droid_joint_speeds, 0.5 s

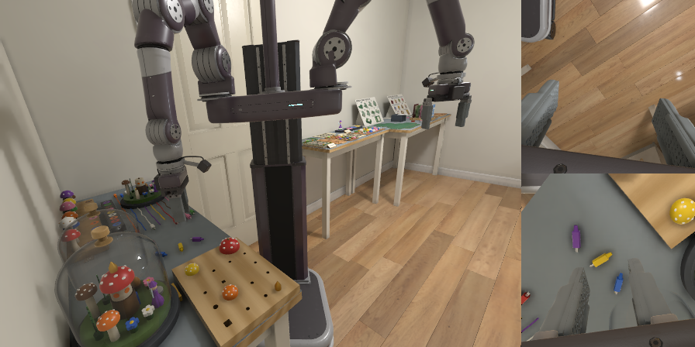R joints 15 21 76 75 -1 7 66, 327 -259 907, -1 0 -100, 98 17 -1, 41. L joints 89 24 30 102 0 24 -89, 68 547 1057, 0 0 -100, 0 100 0, 94. Torso joints 880. Base. Camera 879 25 1199, -94 -10 -32, -8 99 -8

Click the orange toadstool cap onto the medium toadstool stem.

[-0.56, 0.52, -0.45, -0.45, -0.07, 0.39, 0.58, 0.57, 0.00, 0.01, -0.02, 0.01, 0.00, 0.00, 0.00, 0.00, 0.000, 0.000, 0.000, 0.000]
